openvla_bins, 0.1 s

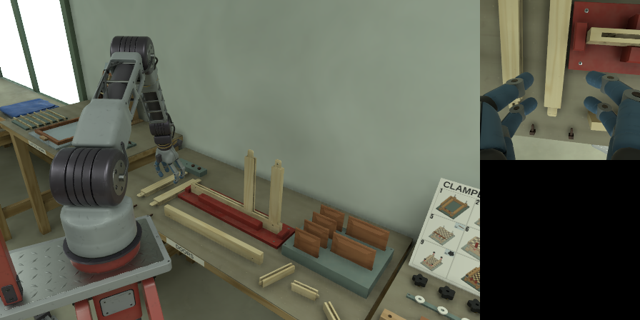R -294 64 1524, 4 79 62, 83 32 -46, 64, tips 19 -40 147, 18 40 146, -18 40 146, -18 -39 147. Base. Camera 872, 1 -89 -45

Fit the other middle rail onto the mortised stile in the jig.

122 139 134 118 132 134 129 128 128 128 128 128 128 128 128 128 128 128 128 128 128 128
